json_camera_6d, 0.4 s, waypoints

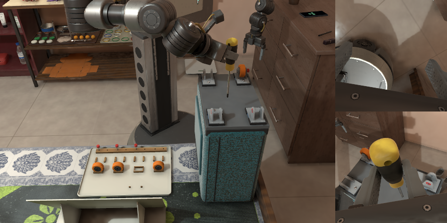R 182 -171 901, 71 6 70, 60 45 -66, 33. L 504 -339 1798, 3 79 61, 63 46 -63, 110. Base. Camera 1521, -4 -79 -61
{"right": {"position": [0.182, -0.171, 0.901], "rotation": [0.358, -0.889, -0.286, 0.603, 0.454, -0.656], "gripper": 0.033}, "left": {"position": [0.504, -0.339, 1.798], "rotation": [0.774, -0.404, 0.487, 0.632, 0.457, -0.626], "gripper": 0.110}, "base": [0.000, 0.000, 0.000]}

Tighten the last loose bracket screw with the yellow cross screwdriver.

{"right": {"position": [0.156, -0.147, 0.901], "rotation": [0.275, -0.936, -0.221, 0.784, 0.351, -0.512], "gripper": 0.000}, "left": {"position": [0.505, -0.339, 1.798], "rotation": [0.778, -0.401, 0.484, 0.628, 0.460, -0.628], "gripper": 0.110}, "base": [0.000, 0.000, -0.001]}
